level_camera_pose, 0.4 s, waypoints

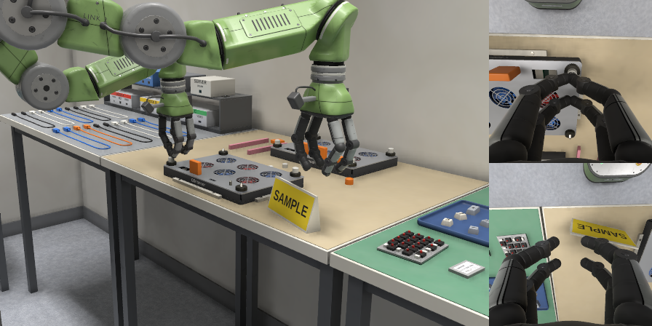R 145 252 936, 0 100 0, -66 -1 75, 29, tips 18 -23 146, 18 23 147, -18 23 147, -18 -23 147. L -165 320 1306, 4 100 4, -66 0 75, 0, tips 19 3 145, 18 -7 147, -18 -5 146, -18 6 146. Base. Camera 382, 0 26 97, 100 -1 0
R536563484500600500434499575029t500500500i500500500m500500500r500500500 L459580577504600504434500575000t500500500i500500500m500500500r500500500 B500500500

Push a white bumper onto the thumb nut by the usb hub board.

R537563484500600500434500575029t500499500i500501500 L459582576504600504434500575000t499485492i500528484m500523487r500478487
